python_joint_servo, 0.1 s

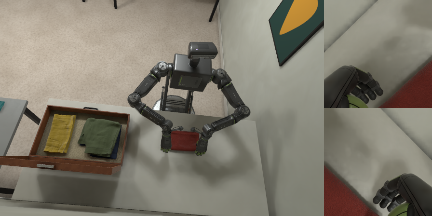R joints 78 36 -82 97 56 -72 54, 549 -116 58, -11 -1 -99, 98 16 -11, 37, tips 15 21 124, 21 73 125, 4 73 125, -13 73 121, -28 76 110. L joints 84 36 -89 97 58 -70 60, 547 109 61, -10 0 -99, -99 13 10, 38, tips 15 -20 124, 21 -73 125, 4 -73 125, -12 -74 122, -28 -75 109. Torso joints 352. Base. Camera 961 -269 1516, -44 6 -90, -8 99 10
right.servo_j([1.368, 0.631, -1.440, 1.692, 0.982, -1.259, 0.949])
right.gripper.move(0.037)
right.move_thumb(0.015, 0.021, 0.124)
right.move_index(0.021, 0.073, 0.125)
right.move_middle(0.004, 0.073, 0.125)
right.move_ring(-0.013, 0.073, 0.121)
right.move_little(-0.028, 0.076, 0.110)
left.servo_j([1.458, 0.621, -1.558, 1.699, 1.017, -1.213, 1.044])
left.gripper.move(0.038)
left.move_thumb(0.015, -0.020, 0.124)
left.move_index(0.021, -0.073, 0.125)
left.move_middle(0.004, -0.073, 0.125)
left.move_ring(-0.012, -0.074, 0.122)
left.move_little(-0.028, -0.075, 0.109)
torso.move(0.352)
base.move(0.000, 0.000, 0.000)

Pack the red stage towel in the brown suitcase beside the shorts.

right.servo_j([1.327, 0.623, -1.451, 1.666, 0.944, -1.218, 0.949])
right.move_thumb(0.015, 0.020, 0.124)
right.move_middle(0.004, 0.074, 0.125)
right.move_ring(-0.012, 0.073, 0.122)
right.move_little(-0.028, 0.076, 0.109)
left.servo_j([1.418, 0.612, -1.569, 1.674, 0.978, -1.177, 1.047])
left.move_ring(-0.013, -0.074, 0.122)
